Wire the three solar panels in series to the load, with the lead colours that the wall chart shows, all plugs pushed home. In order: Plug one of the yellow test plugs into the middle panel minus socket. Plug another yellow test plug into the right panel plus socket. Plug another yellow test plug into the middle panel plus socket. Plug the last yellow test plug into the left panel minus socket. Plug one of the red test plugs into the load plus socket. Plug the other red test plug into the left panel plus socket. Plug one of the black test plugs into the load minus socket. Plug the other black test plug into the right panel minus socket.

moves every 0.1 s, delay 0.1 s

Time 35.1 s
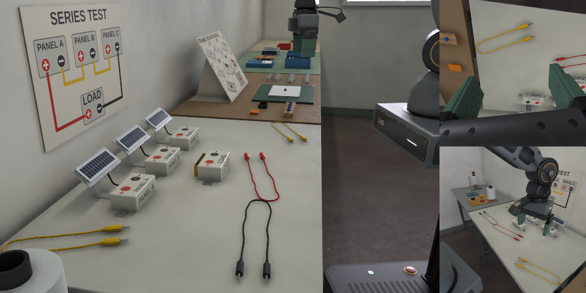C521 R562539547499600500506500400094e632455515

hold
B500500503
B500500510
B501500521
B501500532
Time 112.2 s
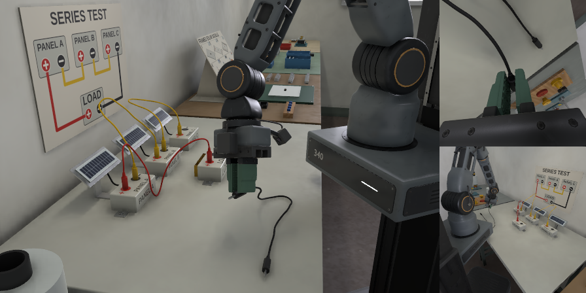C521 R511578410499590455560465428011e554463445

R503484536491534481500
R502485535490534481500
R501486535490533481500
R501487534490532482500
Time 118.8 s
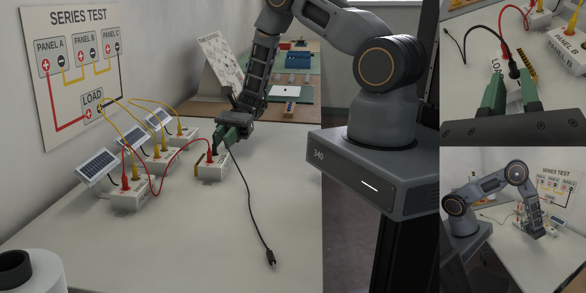C521 R500587493455529416412500548023e546494509

R504460498503498503500
R505459481509494507500
R507469463516488512507
R509485450521482517500
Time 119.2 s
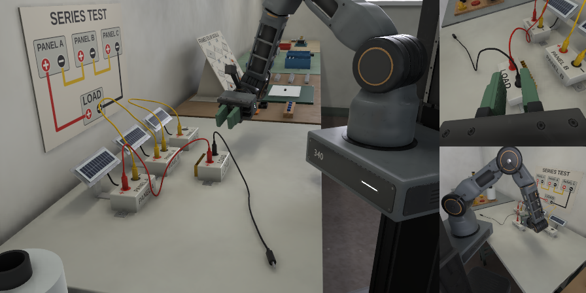C521 R502571490457534416410490542023e551479499

R510498444523477520500
R510504447523475521500
R510507453522474521500
R509508458520472521500
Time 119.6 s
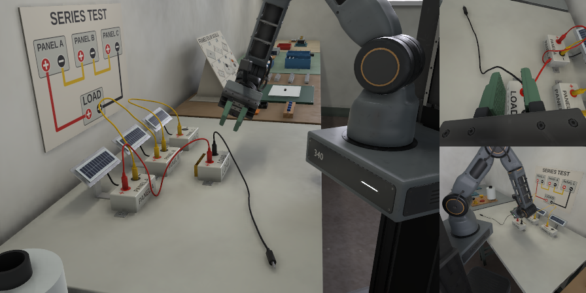C521 R507570468472551418410456503030e551469484

R508508461518472521500
R507508463517471521500
R507508465517470521500
R506508467515470521500
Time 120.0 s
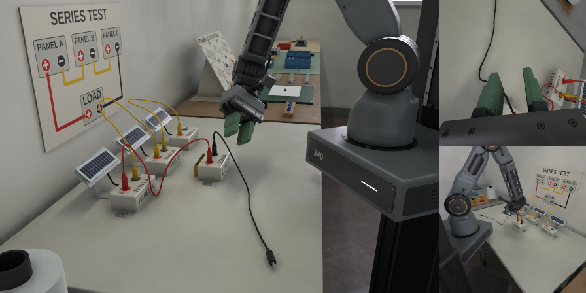C521 R510574452487565425436437456030e551465472

R506508469514469520500
R507508469513468520500
R506508469512468520500
R506508470510467519500
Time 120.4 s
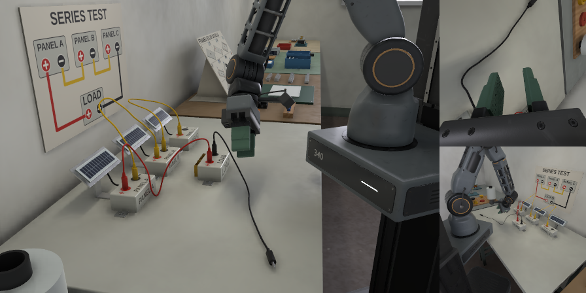C521 R513577438497577436484437424030e551463462

R506509471509467518500
R505509470509466519500
R505509470509467519500
R505509470508466518500
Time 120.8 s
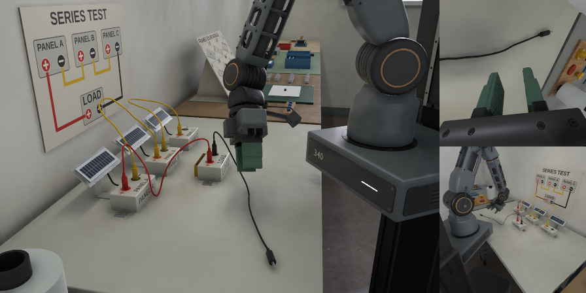C521 R516581426504585448538451422030e551463453

R505510469507466517500
R505511467506465517500
R505511467506465517500
R505512465506464517500
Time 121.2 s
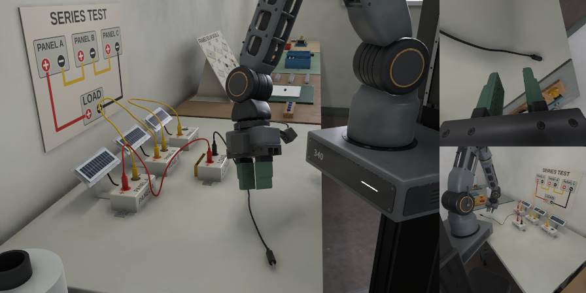C521 R518586413505591459582473449030e551465443

R505514463505465516500
R506517460505465515500
R505519463504470512500
R505521470503479507500
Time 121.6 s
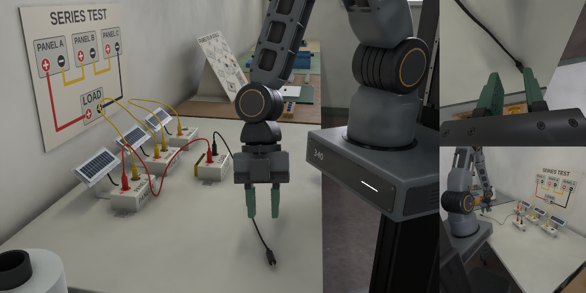C521 R520592397502595468600497495030e549469430

R503517481502489502500
R501509491
R500502498
hold
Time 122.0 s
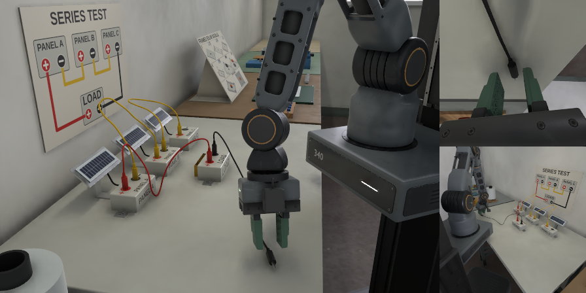C521 R521598390503596471599500510030e547473425

hold
hold
R500507502
R501514503
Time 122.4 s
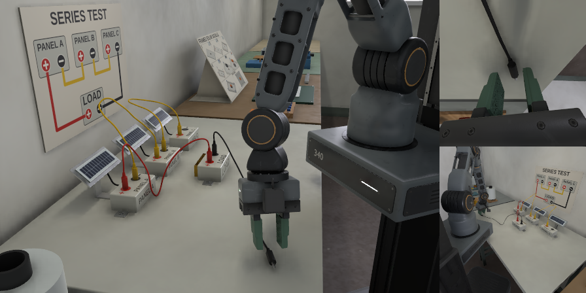C521 R521598390503596471600500510030e547474425

R501516502
R500513500
R500507500
hold
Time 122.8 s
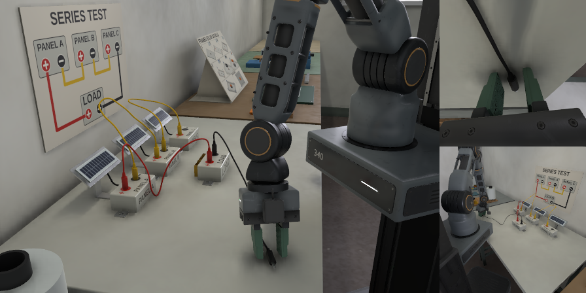C521 R522603391503596471600500510030e544477423

R500503500500501500470
hold
R500503500500500499500
hold
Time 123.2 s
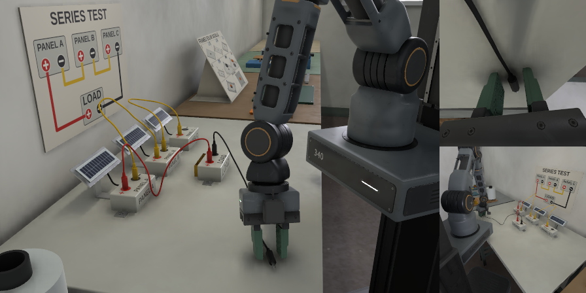C521 R522603391502596471600501509030e544477423

hold
hold
hold
hold
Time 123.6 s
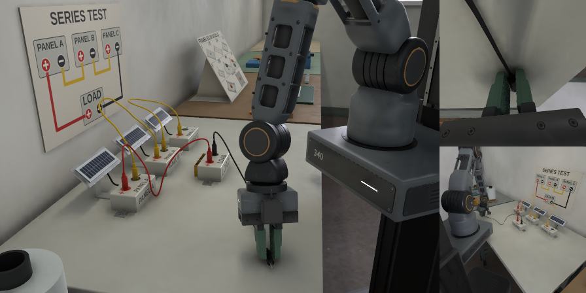C521 R521603391502596471600501509012e544477423

hold
hold
R500485504498502501500
R497467510496506503500
R494455523494517500500
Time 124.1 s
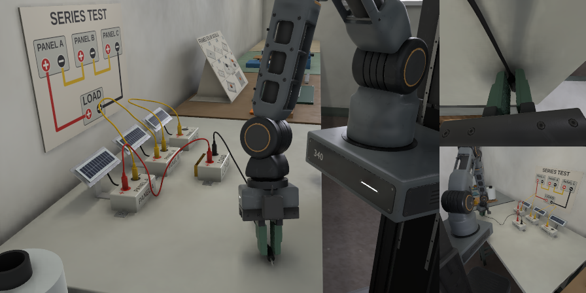C521 R521597392499595468600503506012e548472427

R494457535492529493500
R494465542491535489500
R495474543491537487500
R495481543492537486500
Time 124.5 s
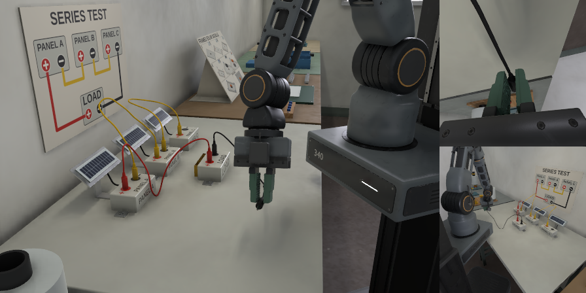C521 R518582408494591458591488461012e557462443

R495485542492537485500
R495488541491537485500
R496489539490537485500
R496491538489536485500
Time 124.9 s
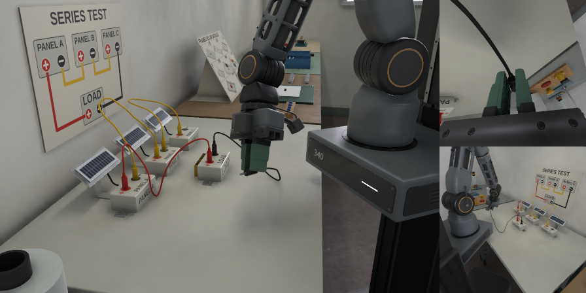C521 R516576425489586451555464424012e561459454

R495491537489535485500
R495492537488535485500
R496493536488535485500
R495493536487534485500
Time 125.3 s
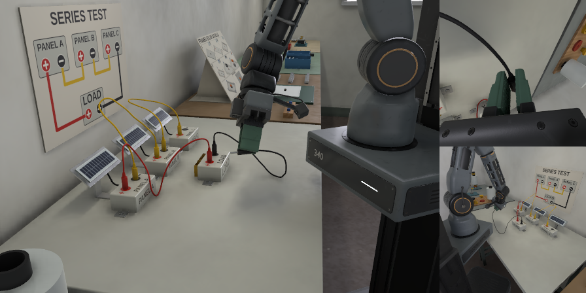C521 R514573441480581444503444417012e563458461

R494493537485534485500
R494493538484534486500
R494494538483533486500
R494493539482532486500
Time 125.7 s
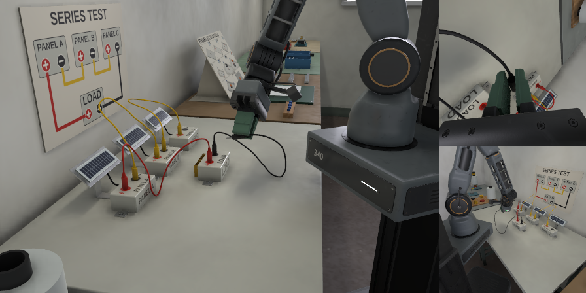C521 R512570456468573439454432443012e563459469

R493493540481531486500
R492493541480531486500
R491493543478530486500
R489493547476529487500
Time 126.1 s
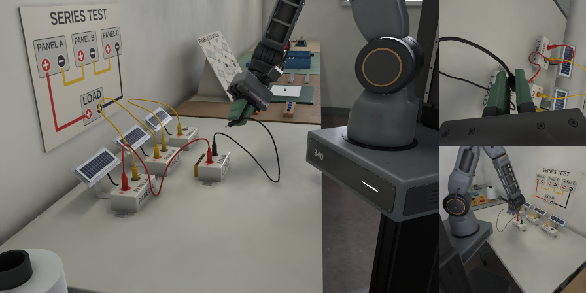C521 R508567473454562437425435491012e562462479

R488493551475528487500
R485492555474526488500
R482491559473525488500
R477493562474521490500
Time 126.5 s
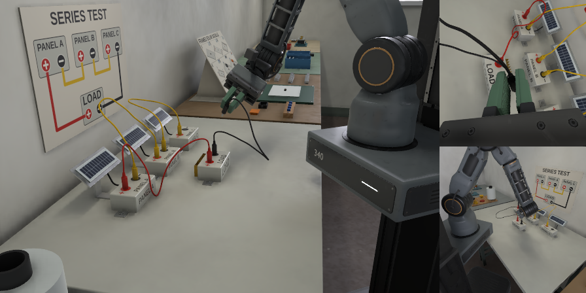C521 R502563496440548437421457543012e561469492

R473496561476516492500
R467501559479511493500
R464508554482507494500
R464523544483504494500
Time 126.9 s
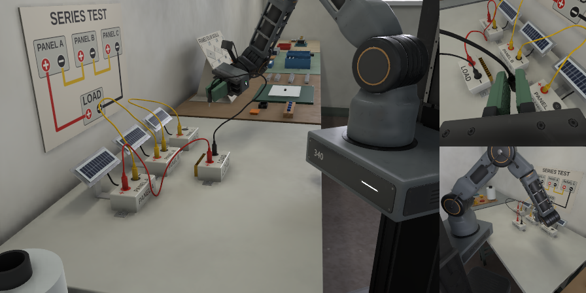C521 R489563521433535434426483565012e554483507

R468537533484502493500
R478542519489501495500
R489537507495501497500
R496522500
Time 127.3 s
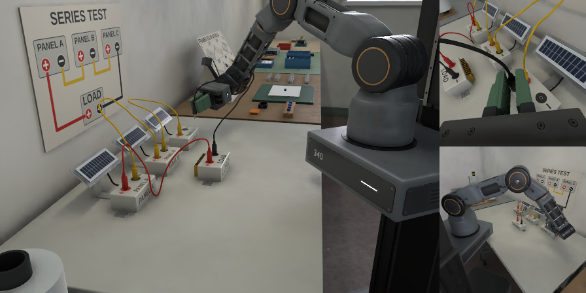C521 R480578531435529430427500568012e547505516

R498508499500500500500
hold
R500500499
hold
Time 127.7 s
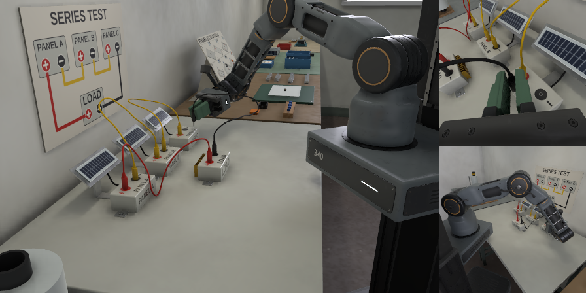C521 R479580530434529430427500568012e547506517

hold
hold
R492501508
R484503515
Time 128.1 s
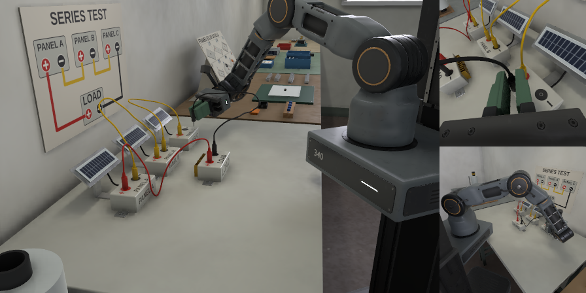C521 R478580531434529430427500568012e546508517

R481508517
R485510514
R492507508
hold
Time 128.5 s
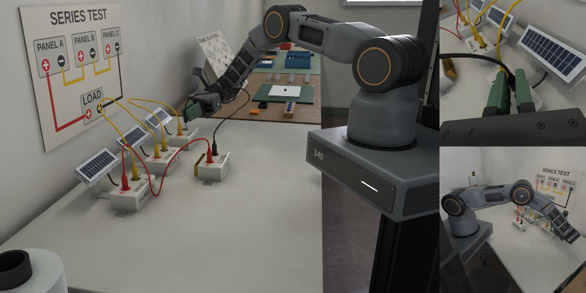C521 R472583537435529430427500568012e544517519

hold
R500500500
hold
hold
R500501501
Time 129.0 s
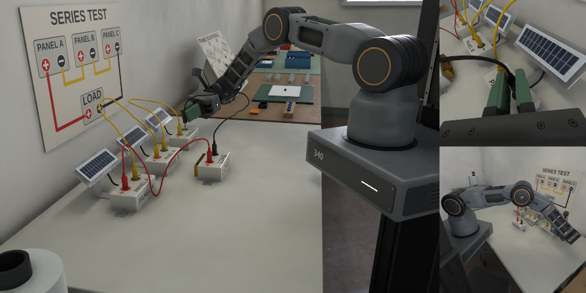C521 R472583537434529430427500568012e544517519

R500503501
R500504501
R500505500
R500506500
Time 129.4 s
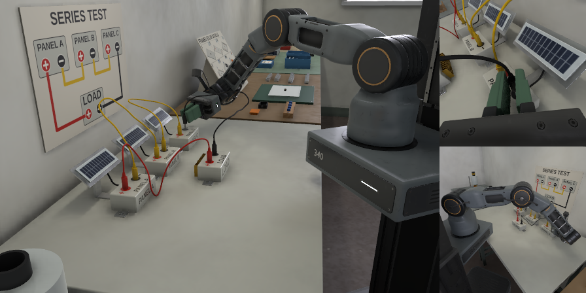C521 R472585537435529430427500568012e544519519

R500506500
R500507500
R500507500
R500508500500500499500
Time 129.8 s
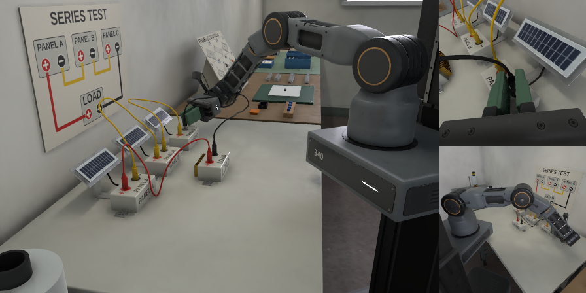C521 R472587537434528430427499568012e544521519

R500508500
R500509500
R500511500
R500513500
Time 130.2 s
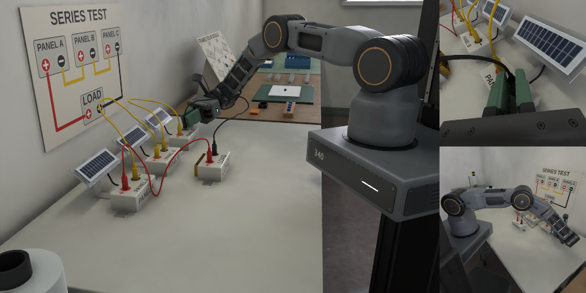C521 R472588538434527430427500568012e544523519

R499501500500500500500
R500500500501500498500
hold
hold
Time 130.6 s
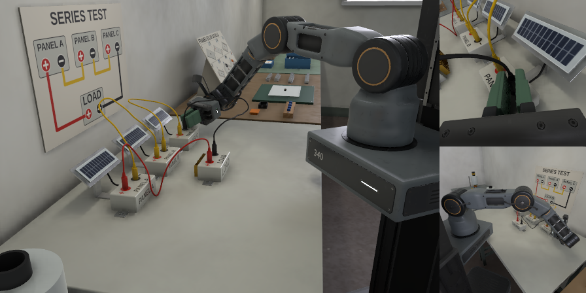C521 R471589538435529430427500568012e543522519

hold
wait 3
R501501500
R501503500
R501505500
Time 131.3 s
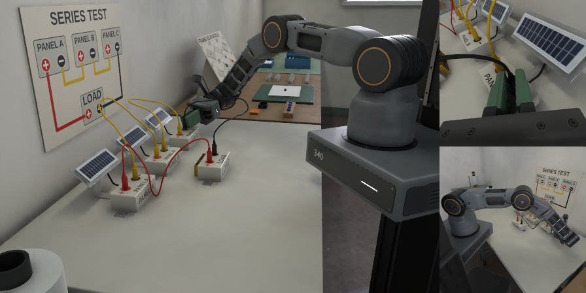C521 R472589537435528430427500568012e543522519

R500508500
R500510500
R500513500
R500515500
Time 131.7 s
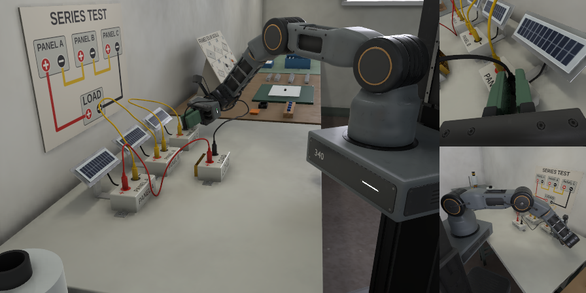C521 R472589538434527429427499568012e543524519

R500515499
R500517499
R500518499
R499501501500500500500
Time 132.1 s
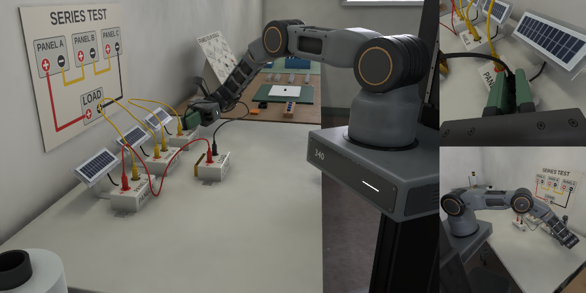C521 R472590538434526429427499568012e543526520

R499502500501500498500
hold
hold
hold
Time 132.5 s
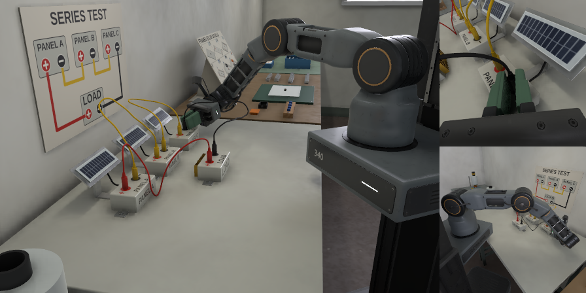C521 R472590538435527429426500568012e543525519

hold
R500500500500500500500
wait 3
R500500500500500500511
hold
hold
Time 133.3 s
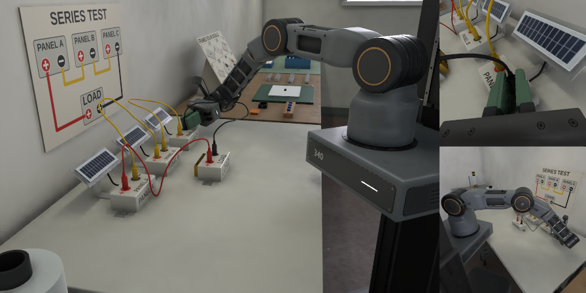C521 R472590538435527429426500568015e543524519

hold
hold
R505500506501501499500
R514500514
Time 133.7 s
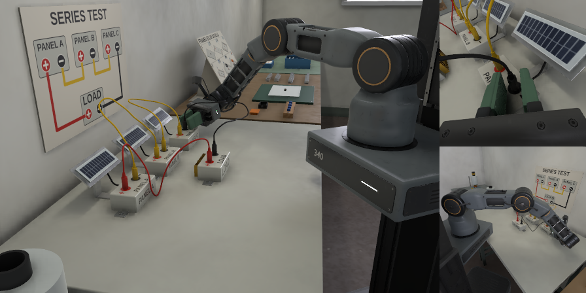C521 R472590538435528429427500568023e544524520

R519496518501501499500
R516491516
R510479511
R506466506500499500507
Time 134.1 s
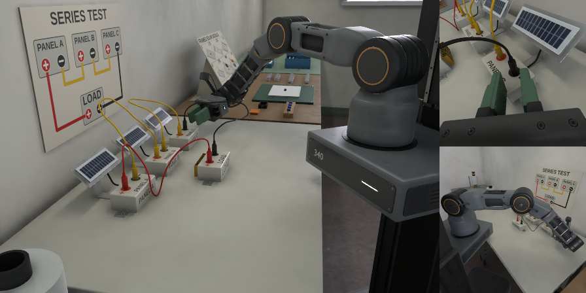C521 R478586545434529430427500569023e548522522

R505455504
R507450503500500500540
R512449503500500500540
R520450501500500500540
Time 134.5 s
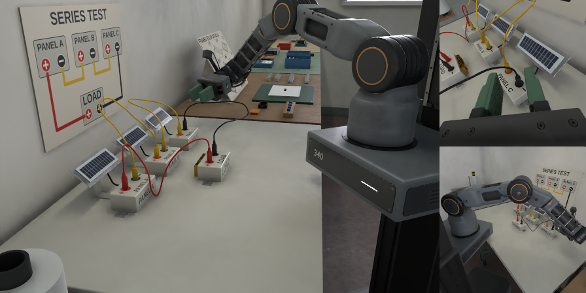C521 R482566546435529430427500568042e551507520

R528453501500500500540
R534459502500500500540
R531470501500499500534
R524480501
